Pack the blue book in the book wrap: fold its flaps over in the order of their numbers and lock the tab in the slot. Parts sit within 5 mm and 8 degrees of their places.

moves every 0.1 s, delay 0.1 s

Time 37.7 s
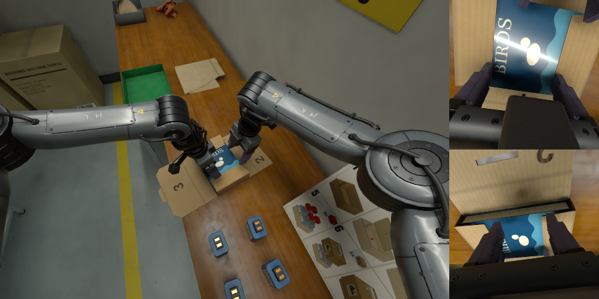C556 R512643338481598493555505417063e560558277 L487647329521597513553500415093e408558292 E509557

R520501510503476497497
R515504507504472500500
R512505507504470501500
R512505507504469500500
R510505506504469501495
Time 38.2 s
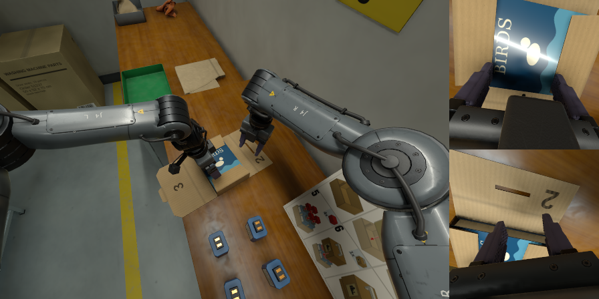C556 R523643344489599493586506450055e554556277 L487647329521597513553500415093e408558292 E509557

R510505505503469501500
R510505506503468501500e496506501
R509505506504468501500e497509501
R510506506504469501496e498509501
R510506506503471501500e499507502
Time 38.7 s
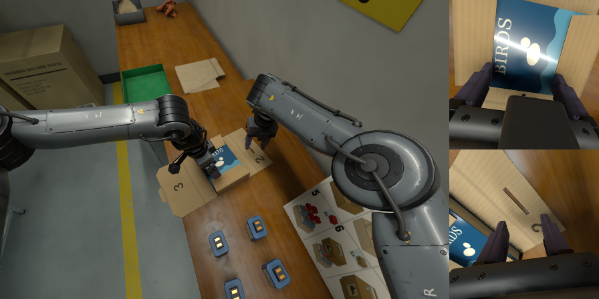C556 R528646348491599493599509509050e552557277 L487647329521597513553500415093e408557292 E509557

R509508505503473501500e500506501
R506514504502479501500e498510501
R504519502501486501500e498515502
R502519500501492500500e498515501
R501515500e498510500
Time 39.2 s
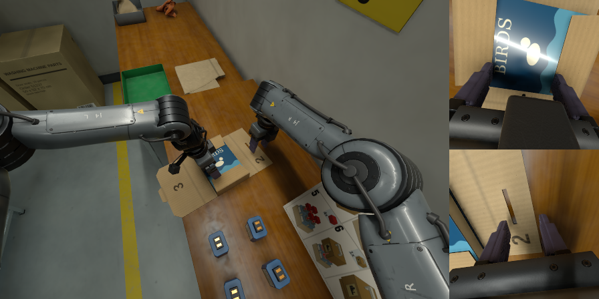C556 R532652350492600494586510550046e551563278 L487647329521597513553500415093e408558292 E509557

R500507500e499503500
Re500501501
R500502499
hold
hold
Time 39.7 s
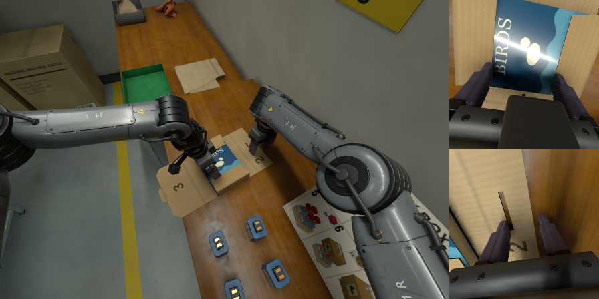C556 R533656351493600495585509553045e551566278 L487647329521597513553500415093e408558292 E509557

R497502497
R494502495
R492502494
R492502494
R494502495
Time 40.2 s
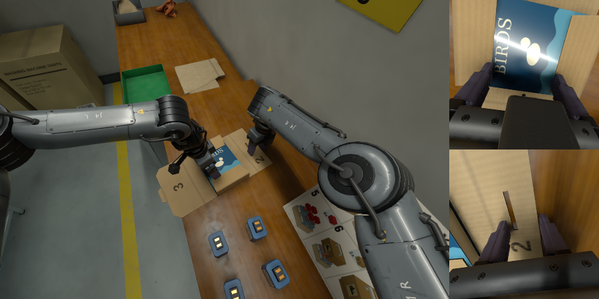C556 R531656350493600495585508552046e551565278 L487647329521597513553500415093e408558292 E509557

R496501496e499503500
R495492495e500498500
R494480494e502488499
R490471493499500501497
R486468490
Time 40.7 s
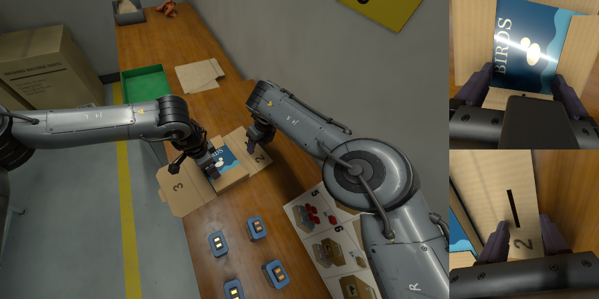C556 R530650349494600496585508553048e551562278 L487647329520597512553500415093e408558292 E509557

R484471489
R485477490
R499490498
R516501508499502501494
R521507508499512500500
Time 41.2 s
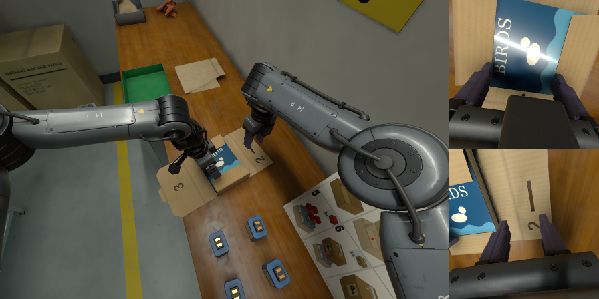C556 R527639347493600495585509552039e552553276 L487647329521597513553500415093e408558292 E509557

R518507504499522499493
R516506501499528499500
R513506499498530498493
R512505499498532498500
R511506498499532498493
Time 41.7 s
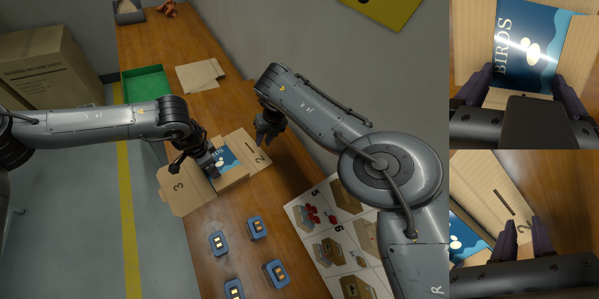C556 R535642349493600496599508509025e555559278 L487647329521597513553500415093e408558292 E509557

R513505498499531498500
R512505498498531498493e509504501
R511505498498531498500e509500500
R512506498498532498496e510501500
R513506498498532498500e508503500
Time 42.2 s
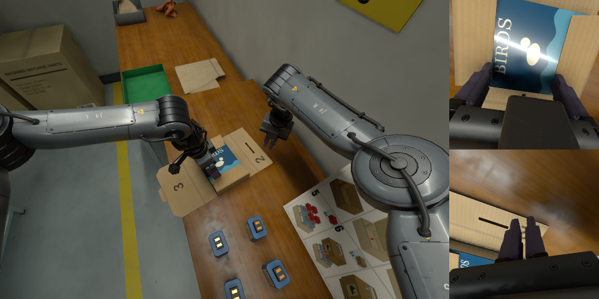C556 R542645348494600497587504451005e560561278 L487647329521597513553500415093e408558292 E509557

R512506498499530499495e510503499
R509510498499526499500e509506500
R507516498499521499500
R502521497499512499500
R500521498
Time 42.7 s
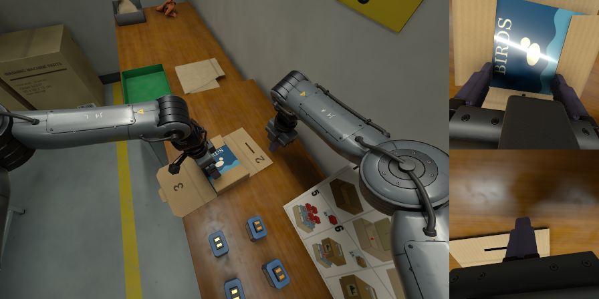C556 R546651348495600497554501416000e565565278 L487647329521597513553500415093e408558292 E509557

R499515498
R500506498500500500500
hold
hold
R498500498
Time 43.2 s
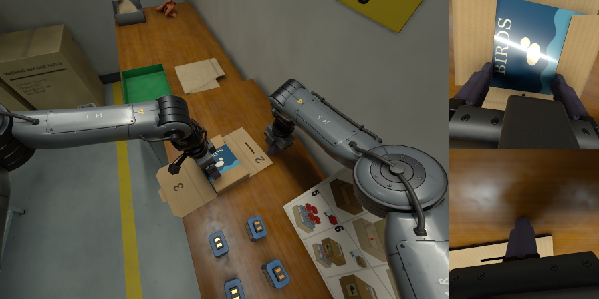C556 R546656347495600497553500415000e565568278 L487647329521597513553500415093e408558292 E509557

R495499496
R494500495
R494499495
R496490496499500501500
R494479495498500503500
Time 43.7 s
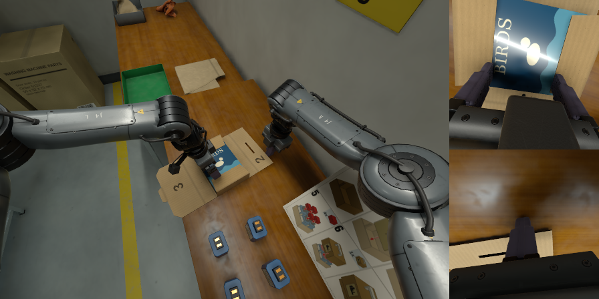C556 R544655346495600498552500415000e566567278 L487647329521597513553500415093e408558292 E509557

R489471492498500503500e504477497
R484467489e506469495
R477470485e505470494
R471476481e502476495
R468485479e499481496
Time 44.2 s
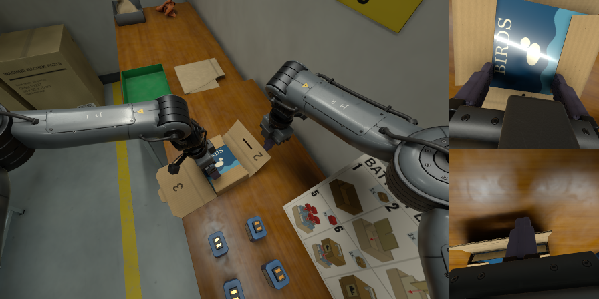C556 R537639342493600497552501415000e568555276 L487647329520597512553500415093e408558292 E509557

R467492479e499486496
R468498479
R471501480
R477508484
R484515489
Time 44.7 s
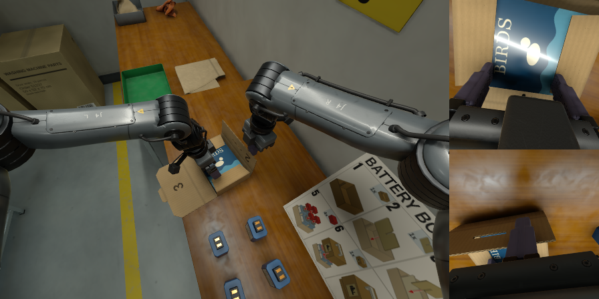C556 R522635332493600496552500415000e568548274 L487647329521597513553500415093e408557292 E509557

R486515490
R486512490
R486514491501499499500
R487519491501499497500
R491520493502500496500
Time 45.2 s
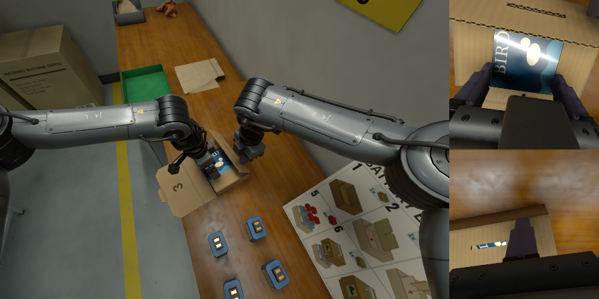C556 R516642329495600498552501415000e566552275 L487647329520597512553500415093e408558292 E509557

R496517496502500496500
R499511497
hold
hold
L495497496501503501500
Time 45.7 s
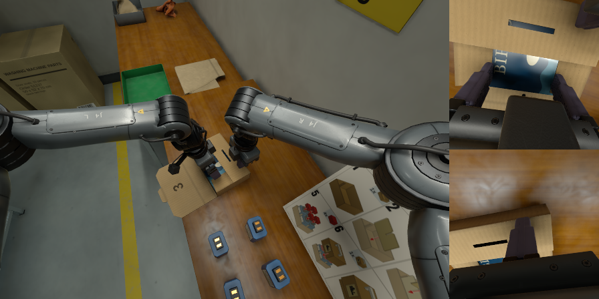C556 R515645328500600500552500415000e563553276 L487647329521597512553500415093e408558292 E509557

L489490492501507502491
L480490487501517505500
L474494484501526507483
L473497483501530507500
L473499483502530507485e486488491
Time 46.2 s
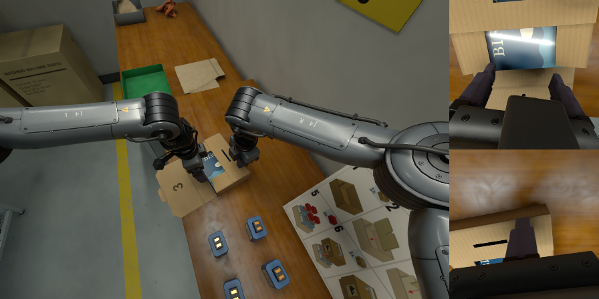C556 R515645328500600500552500415000e563553276 L478643323516598509525505403078e403554289 E509557

L474501483502530507500e489489492
L474503483502530506495e486492491
L474505483502531505500
L474506483502531504495
L476507483502531503500
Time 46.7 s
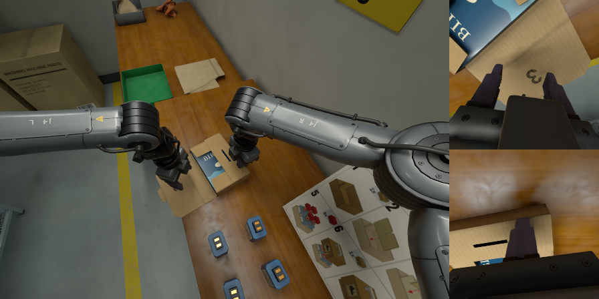C556 R515645328500600500552500415000e563553276 L464644315509599506467509406061e395549284 E509557

L476509482502531502496
L476509483502531502500e481500487
L477510484503530502500e480500486
L483515487505523497500
L489521491506515493500e470523481
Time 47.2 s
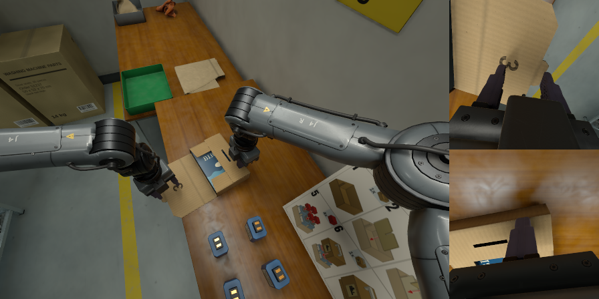C556 R515645328500600500552500415000e563553276 L452649306510599506421512440057e384550277 E509557

L494519495506507493500e474524483
L498514497504502494500e483520488
L499507499
hold
hold
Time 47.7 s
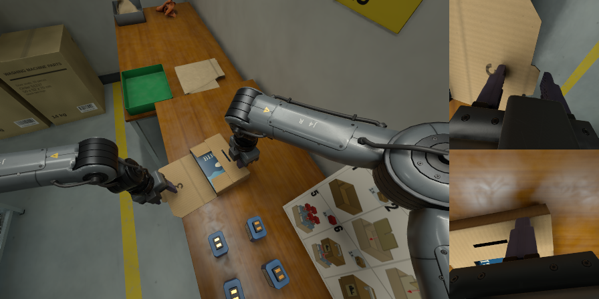C556 R515646328500600500552500415000e563553276 L450657305520597512418524449057e373560270 E509557

hold
hold
hold
L499501497
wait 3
L502500500500500501500
L504500502
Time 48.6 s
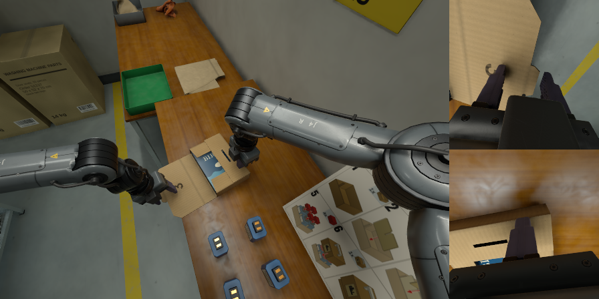C556 R515646328500600500552500415000e563553276 L450657304520597512418524448057e373560270 E509557

L506500503499500502500
L506500502
L504499501497500505500
L504498501496500507497
L504498502495500508500
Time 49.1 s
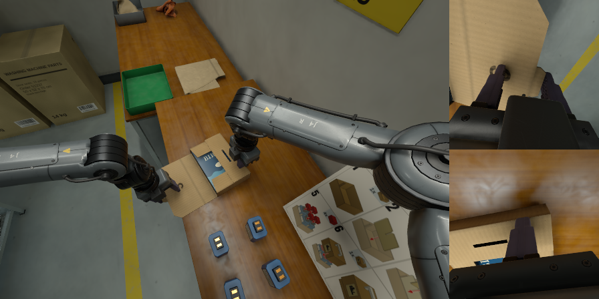C556 R515646328500600500552500415000e564553276 L452657306515598509416517448058e379558275 E509557

L504498502495500508500
L505498502495500509500
L506498503495500508500
L508498504496500506500
L510498505498500504500
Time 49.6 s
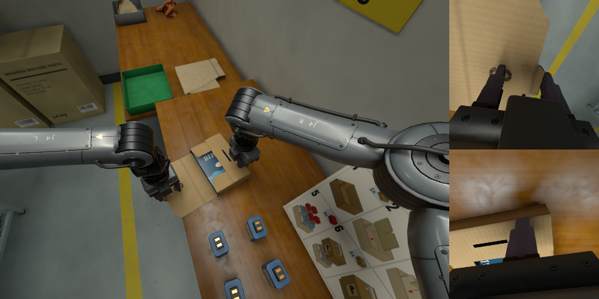C556 R515646328500600500552500415000e563553276 L452655306498600499415497447056e392554284 E509557

L511499505500500501500
L511500505502500497500
L510501505504500493500
L508502504505500491500
L504502501504500494500
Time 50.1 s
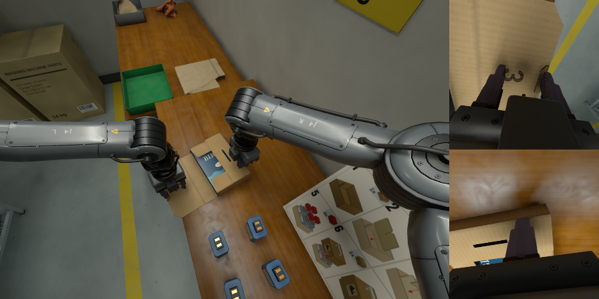C556 R515646328500600500552500415000e563553276 L457655309498600499415497447057e396554286 E509557

hold
hold
hold
L499497499497500505500
L497490498494500510500
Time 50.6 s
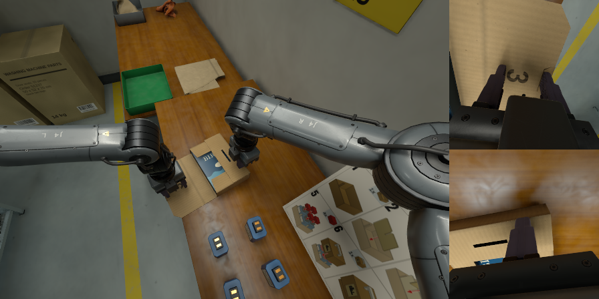C556 R515646328500600500552500415000e563553276 L458655309503600502415503447056e393555285 E509557

L495480496498500503500e503486497
L491475494503497494493e472488481
L486482495504488492500
L486491499502479494485
L487497502500473495500
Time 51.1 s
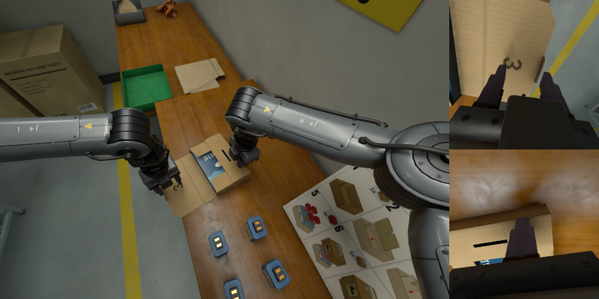C556 R515645328500600500552500415000e563553276 L454645308502600501420502440055e389550281 E509557

L486501502499471496477
L485503502498471497500
L486502503498470497489e486505490
L486501503498470497500e486504489
L485501502498471497492e485506488
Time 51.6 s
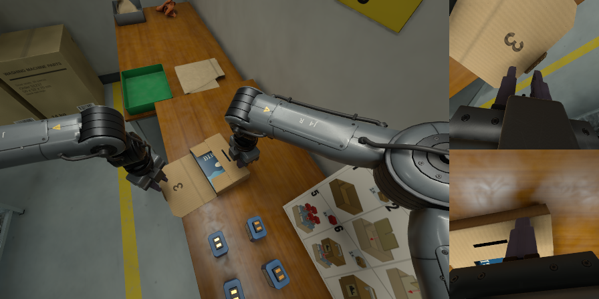C556 R515645328500600500552500415000e563553276 L447645310509600503462506407024e379554274 E509557

L485502502498471497500e486506488
L486502503499470497494
L486502503499470497500
L485502503498471497491
L486504503498472497500
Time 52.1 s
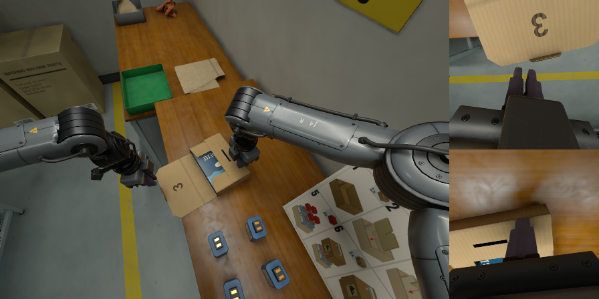C556 R515645328500600500552500415000e563553276 L439645312513599506519504402009e372557268 E509557

L488508502499475497500
L493518501499484498500
L497526500499493499500e501508503
L500528500e504506506
L501524500
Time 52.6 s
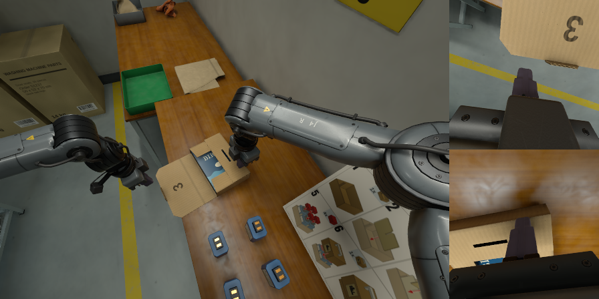C556 R515645328500600500552500415000e563553276 L434653314514599509553500415000e369562265 E509557

L500514499
hold
hold
hold
L503500501
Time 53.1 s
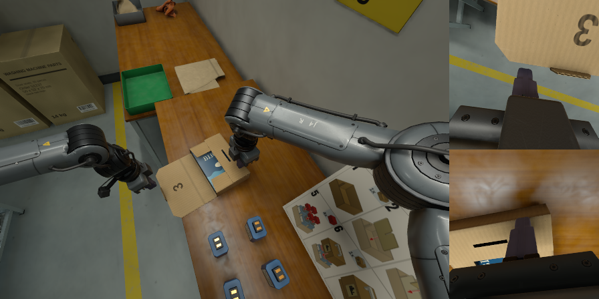C556 R515645328500600500552500415000e563553276 L435659314515599509553500415000e370564267 E509557

L506501503
L507501503
L506499503501500500500
L504489502
L505478502
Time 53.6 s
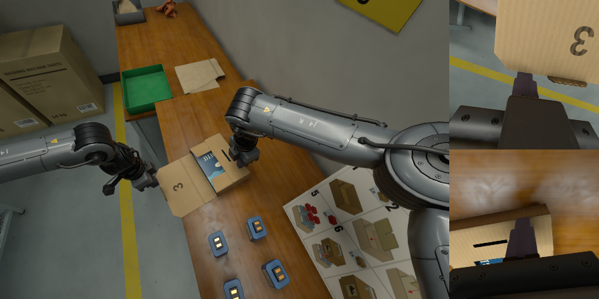C556 R515645328500600500552500415000e563553276 L437659316514599509553500415000e372564269 E509557

L507469504
L511465505
L516463508e510481506
L521462511
L526464514
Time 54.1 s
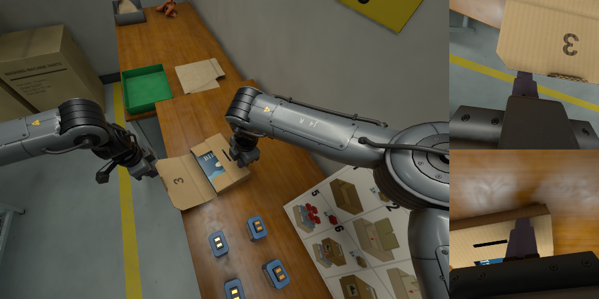C556 R515645328500600500552500414000e563553276 L442641319514599510553501415000e374557270 E509557

L530468516
L533474519
L535479520
R499509497500499500500 L537486521e535487520
L538493522e538490520
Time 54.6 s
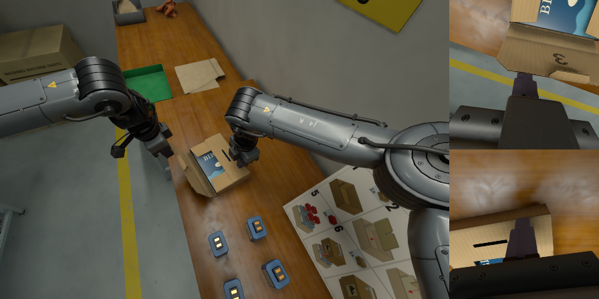C556 R515645328500600500552500414000e563553276 L458626329515598510553501415000e387549279 E509557

L537504521501500498500e533499518
L535513520502500496500
L527521516502500496500
L517526510503500496500
L502527500
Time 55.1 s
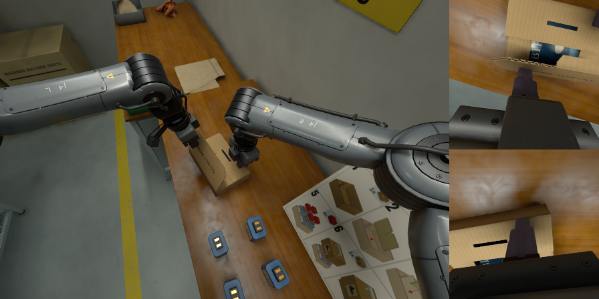C556 R515645328500600501552501415000e563553276 L476631340519598512553500415000e404549288 E509557

L490527492
R500509498 L488525491
R501509498 L493523494
R503509500 L497519497
R505509501 L498517497
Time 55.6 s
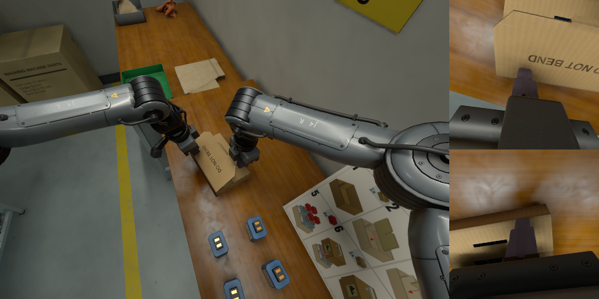C556 R515645328500600500552501415000e563553276 L474642339522597514553501415000e400556288 E509557

L498513497
hold
hold
L496509496497500504500
L496509496495501507500e518494506
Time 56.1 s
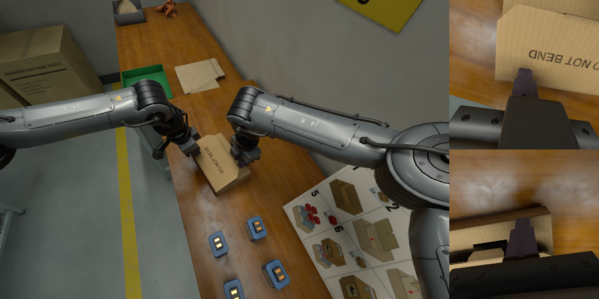C556 R516645329500600500552500415000e564553276 L475643339521597514553501415000e401557289 E509557

R501509498 L497509496495501508500
R500509498 L496510495495500508500
L496510495495500508500
L496510495495500508500
L496511495495500508500
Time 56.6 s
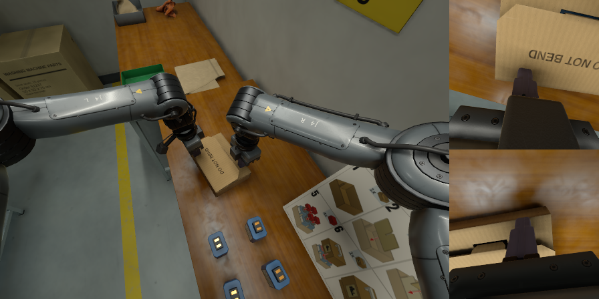C556 R516645328500600500552500415000e564553276 L475644339509599506552501415000e411554292 E509557

L496511495495500508500
L496511495494500508500
L496511495495500508500e525499504
L496511495e517499502
L496511495498500503500
